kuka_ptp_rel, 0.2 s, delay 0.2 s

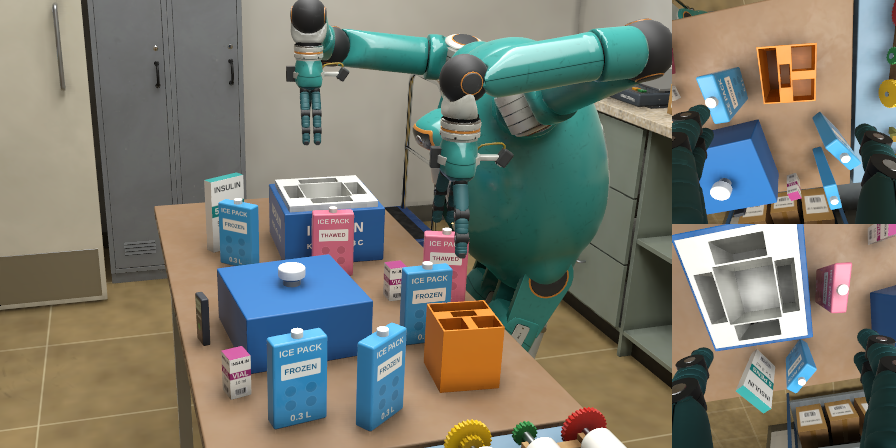R joints 103 26 -54 84 92 -109 -10, 437 39 1089, 0 0 -100, 0 100 0, 126, tips 0 -75 146, 12 74 147, -12 74 147. L joints 74 130 -72 108 -65 81 81, 263 567 1054, 1 0 -100, 8 100 0, 126, tips 0 75 145, 12 -74 147, -12 -74 147. Torso joints 473. Base. Camera 598 1739 1504, -12 -93 -34, -99 12 1

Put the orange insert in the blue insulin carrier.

R: PTP_REL {A1 0.04, A2 0.03, A3 0.02, A4 0.05, A5 0.02, A6 -0.02, A7 0.04}
L: PTP_REL {A1 1.07, A2 0.11, A3 -1.31, A4 0.16, A5 -0.32, A6 -0.13, A7 1.95}
